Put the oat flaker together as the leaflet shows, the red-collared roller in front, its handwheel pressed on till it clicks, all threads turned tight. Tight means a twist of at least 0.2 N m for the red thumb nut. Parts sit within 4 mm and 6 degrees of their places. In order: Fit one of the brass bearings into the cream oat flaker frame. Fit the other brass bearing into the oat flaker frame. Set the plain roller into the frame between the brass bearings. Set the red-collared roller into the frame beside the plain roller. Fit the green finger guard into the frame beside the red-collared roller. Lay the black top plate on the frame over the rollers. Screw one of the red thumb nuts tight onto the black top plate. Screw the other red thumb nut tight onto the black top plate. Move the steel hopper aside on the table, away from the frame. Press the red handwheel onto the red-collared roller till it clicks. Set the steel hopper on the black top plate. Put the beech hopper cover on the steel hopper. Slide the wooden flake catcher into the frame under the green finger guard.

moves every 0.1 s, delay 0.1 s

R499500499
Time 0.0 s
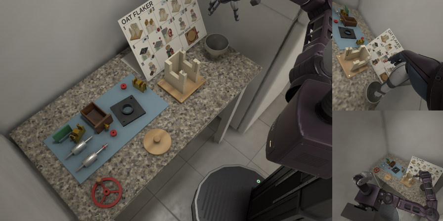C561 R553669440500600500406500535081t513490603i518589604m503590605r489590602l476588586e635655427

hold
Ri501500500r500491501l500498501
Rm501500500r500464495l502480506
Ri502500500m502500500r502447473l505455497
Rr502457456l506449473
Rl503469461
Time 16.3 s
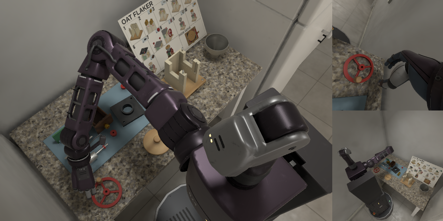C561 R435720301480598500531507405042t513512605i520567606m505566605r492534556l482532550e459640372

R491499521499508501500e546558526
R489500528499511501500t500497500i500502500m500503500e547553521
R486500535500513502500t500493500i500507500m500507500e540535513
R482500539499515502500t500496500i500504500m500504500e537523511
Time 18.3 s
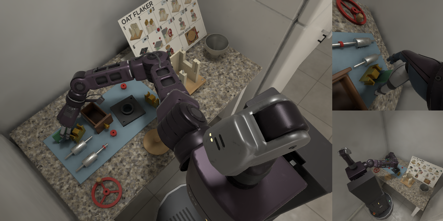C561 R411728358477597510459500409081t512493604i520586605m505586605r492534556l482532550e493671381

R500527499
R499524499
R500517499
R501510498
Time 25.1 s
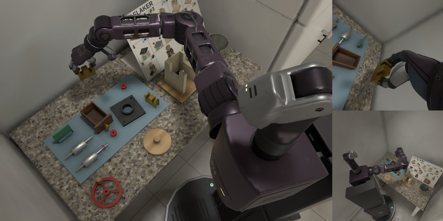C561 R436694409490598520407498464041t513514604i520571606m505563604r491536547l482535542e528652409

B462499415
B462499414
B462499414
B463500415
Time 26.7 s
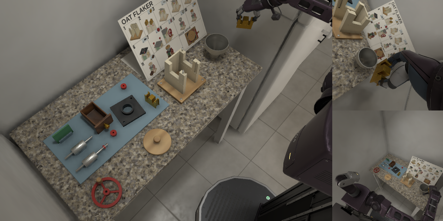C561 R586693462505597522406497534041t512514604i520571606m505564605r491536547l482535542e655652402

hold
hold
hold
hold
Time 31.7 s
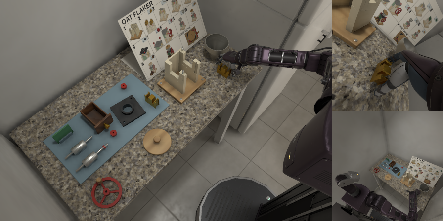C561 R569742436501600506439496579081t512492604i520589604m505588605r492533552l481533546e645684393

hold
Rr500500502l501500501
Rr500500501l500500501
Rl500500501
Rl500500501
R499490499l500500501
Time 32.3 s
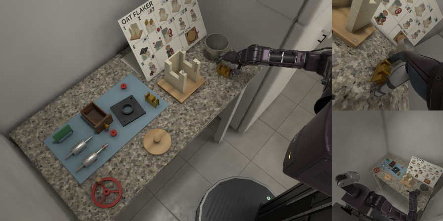C561 R569741436501600506439496579081t512491604i520587605m505587605r492534555l482533548e645684393

R499474499l500500501
R500470499501496500500t500506502i500498501m500497501l501500501
R500481499501489500500t501513503i500494502m500494501r500500499l501500500
R500493499502483500500t500505500i500495500r500500501l501500501
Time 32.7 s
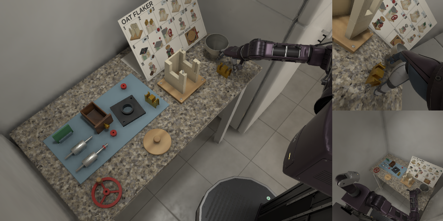C561 R569732436501600507433496574075t512497605i520585606m505585606r492534555l482533549e648677396

R499497499502480499500i500498500r500500501
R499497499502480499500t500499499i500500499m500496500
R500496499502481500500t500501499i500503498
R500497498502481500500t500504500i501496498m500496499r500500499
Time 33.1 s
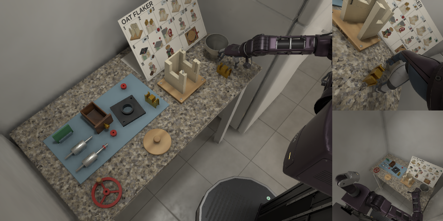C561 R569731436499600510415494553067t513499605i519579607m505579606r492534556l482533550e650668400

R500497498502480499500t500501500i501500499m500500499
R500497499502480499500t500507501i500503499m500496500l500500499
R499497499502481499500t500505500i500502499m500495500l500499500
R500497499502481499500t500503500i500492499
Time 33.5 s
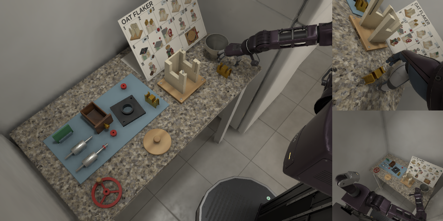C561 R569730436498599512404494527060t513505605i520580606m505575605r492534555l482533550e648658405

R500497499502480500500t500502499i500492499m500495500l500500501
R500497499502480500500t500503499i500491499m500495500
R500497499502480499500t500504500i500495500m500495500
R499497498502480499500t500501500i500499500m500499500
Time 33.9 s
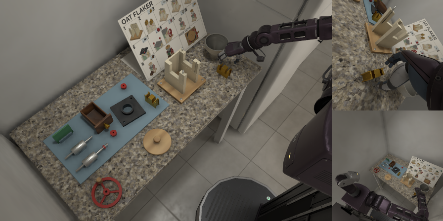C561 R569729436495599514400495499048t513508604i520569605m505569605r492534555l482533550e647655406

R498496498502480500500t500508500i500497500m500497500l500500499
R499497498502480500500t500503500i500498500m500498500
R500497498502480499500t500508500i500495500m500496500
R500497498502481499500t500499500i500499500m500499500
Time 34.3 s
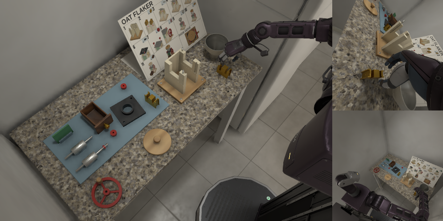C561 R569728436491598515404496471040t513514604i520566605m505566605r492534555l482533550e646661405

R499497498503481500500
R499498499503480500500m500501500
R499499499502480499500i500501500
R498501499502481499500l500500501
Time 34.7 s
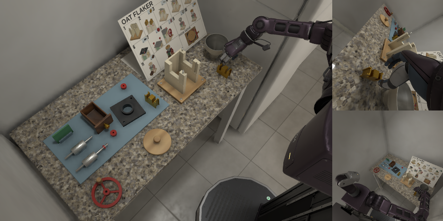C561 R569727436487598515416497446041t513512604i520566605m505566605r492534555l482533550e642666405

R499502499502481499500
R500502499502484499500
R500501498501490499500
R500500498501496499500
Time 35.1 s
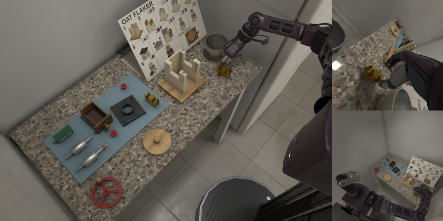C561 R568728436485598514430499429042t513512604i520566605m505566605r492534555l482533550e637669406

R500500499
R500499500500500500500
hold
R499499499
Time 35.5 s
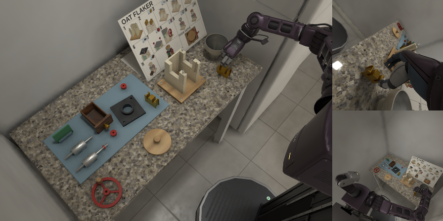C561 R568728436485598514431500428042t513512604i520566605m505566605r492534555l482533550e637670406

R498506499
R497517499
R497524499
R498526499
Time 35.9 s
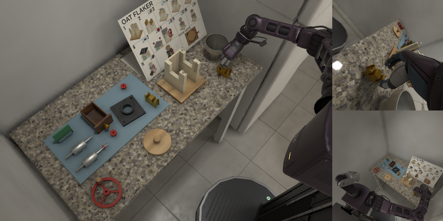C561 R567734436485598514431499428042t513512604i520566605m505566605r492534555l482533550e634673405

R499521499501500500500
R500513498
R500506499
R500502499
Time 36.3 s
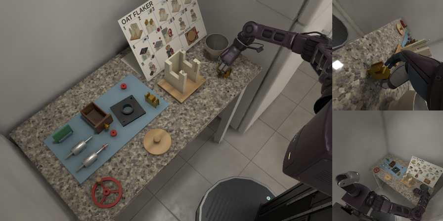C561 R567740436485598515431500428042t513512604i520566605m505566605r492534555l482533550e632677403

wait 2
Rt500505500i500495500m500495500
hold
Rt500505500i500495500m500495500
Rt500504500i500495500m500495500
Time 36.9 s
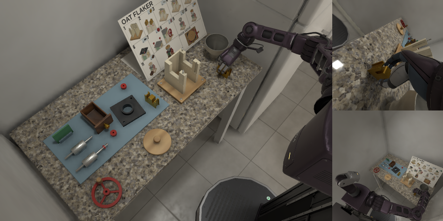C561 R567741436485598515431500428034t513516604i520562605m505562605r492534555l482533550e632677403

Rt500504500i500495500m500495500
Rt500504500i500495500m500495500
Rt500504500i500495500m500495500
Rt500504500i500497500m500499500
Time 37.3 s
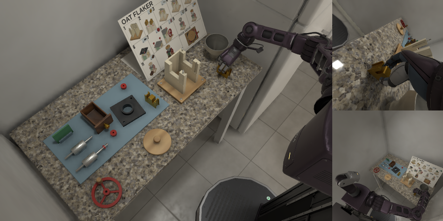C561 R567740436485598515431500428024t513520604i520557605m505557605r492534555l482533550e632677403

Rt500504500i500501500m500501500
Rt500502499i500498499m500498499
Rt500508498i499493499m500493498r500500499l501500498
Rt501514495i499489497m500490496r500500497
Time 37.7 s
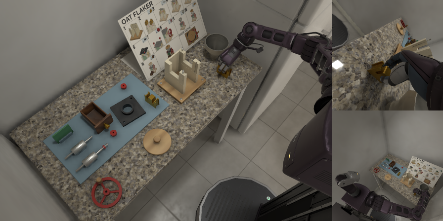C561 R567740436485598515431500428021t513523604i520556605m505557605r492534555l482533550e632677403

Rt501516495m500490496
Rt502517495i499490497l501500498
Ri498491497m499491497r500500498l501500498
Rr500500498
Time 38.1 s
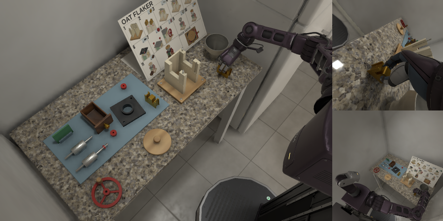C561 R567741436485598515431500428019t513523604i521554605m506554605r492534552l483533548e632677403

Rr500500498l500500498
hold
Rm500492497r500500498l500500498
hold
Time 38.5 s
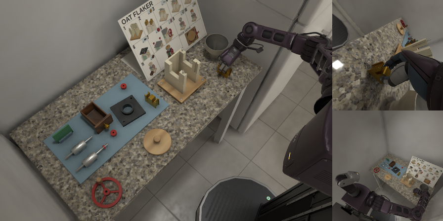C561 R567741436485598515431500428019t513523604i520554605m505554605r492533550l482533545e632677403

hold
R500493499r500501498l500501499
R500486499
R500474499
R500465498
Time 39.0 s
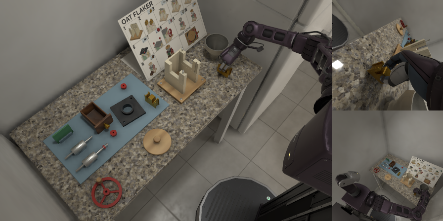C561 R567737436485598515431500428019t513523604i520554605m505554605r492534548l482534544e634674404

R500471498
R500483498t501518495r499501499l500501499
hold
hold
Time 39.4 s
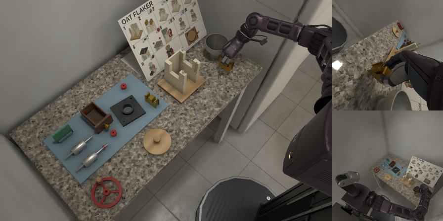C561 R567728436485598515431500428019t513523604i520554605m505554605r492535547l482534543e636670405

hold
hold
R499479499500505500500
R498461501500509499500e513473506
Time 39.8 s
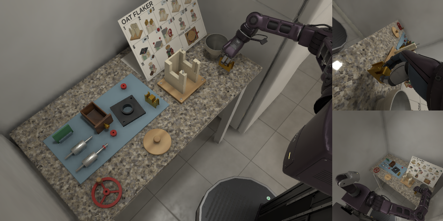C561 R567726436485598515429500430019t513523605i520554605m505554605r491535547l482535543e637669406

R497451504501512499500
R495453506501512499500
R490454510501512500500
R488460513500511500500
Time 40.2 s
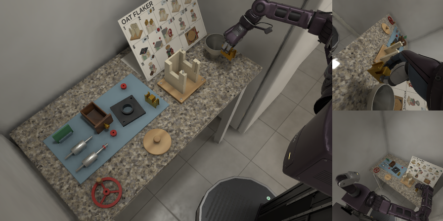C561 R565707439489598518418502443019t513523605i520554605m505554605r491535547l482535543e640658408

R492474509500508499500
R497489503
hold
hold
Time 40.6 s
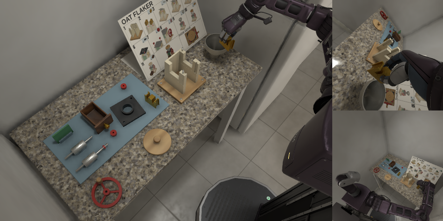C561 R563700442492598519414503448019t513523605i520554605m505554605r491535547l482535543e639657409

hold
Rt500518494r500501500
R500499498
hold
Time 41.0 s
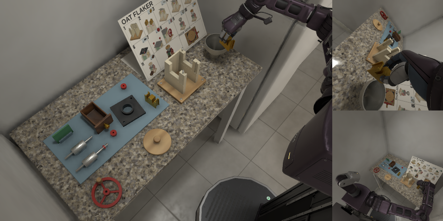C561 R563700442491598519414502448019t513523604i520554605m505554605r491536547l482535543e639657409

R500499498
hold
hold
B501497505
B503488518
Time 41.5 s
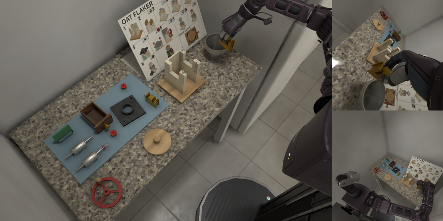C561 R563701442491598519414502448019t513523604i520554605m505554605r491536547l482535543e638657409

B507476537
Ri500492498 B511466553
B513460562
B513460562
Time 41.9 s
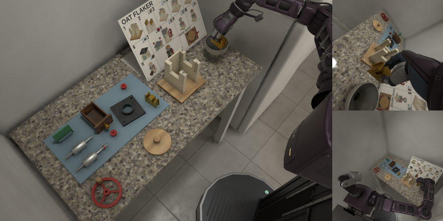C561 R549700446489598518421502439019t513523604i520554605m505554605r491536547l482535543e625657425

B511465555
B508474541
R500496494 B504486521
hold
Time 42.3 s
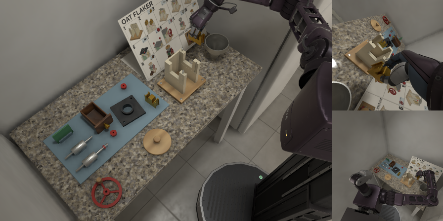C561 R530701451487598516430502428019t512523604i521554605m506555605r491536547l482535543e611657438

hold
hold
hold
hold
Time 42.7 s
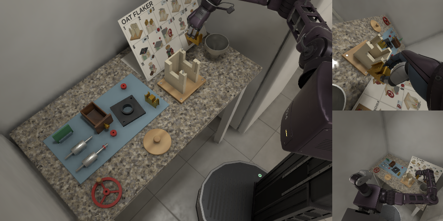C561 R530700449487598516430503428019t512523604i521554605m506555605r491536547l482535543e612657437

R496488487
R493477472t502517494i498491497
R491474462
R490483461
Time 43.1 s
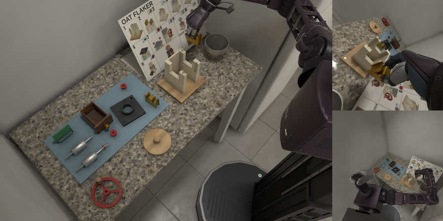C561 R528695443487598516430503428019t513523604i521554605m506555605r491536547l482535543e612655438

R491503467
R493520476499499500500
R497522486
R499513494
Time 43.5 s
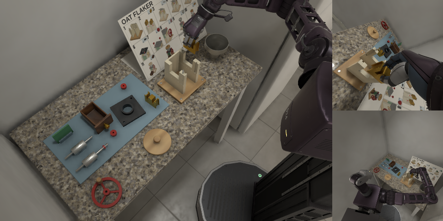C561 R525698432487598516431502428019t513523604i520554605m506555605r491536547l482535543e610659437

R501505498
hold
hold
hold
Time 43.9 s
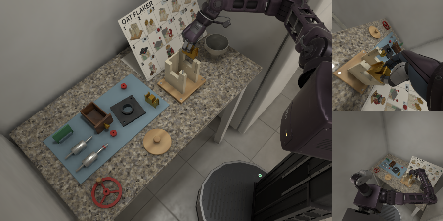C561 R525701431487598515431502428019t513523604i520554605m506555605r491536547l482535543e610660437

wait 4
R500500497500501502500
R500502496499503503500
hold
hold
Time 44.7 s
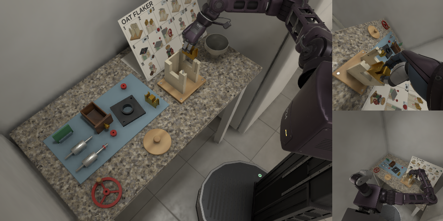C561 R524702431485598515429500429019t513523604i520554605m506555605r491536547l482535543e612659437

hold
hold
R500499499
R500501499499500501500
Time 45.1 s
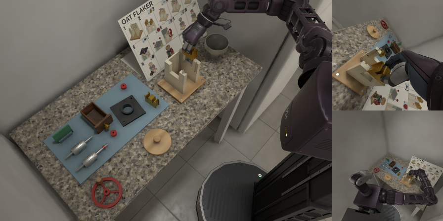C561 R524702431485598515429500430019t513523604i520554605m506555605r491536547l482535543e612659437

R500502499
R501503498
R500503498
R500503498
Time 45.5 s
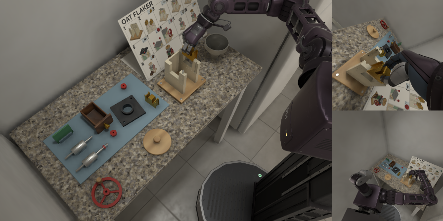C561 R524704431484598514429498430019t513523604i520554605m506555605r491536547l482535543e612660437

hold
hold
R501499499
hold
R500500499
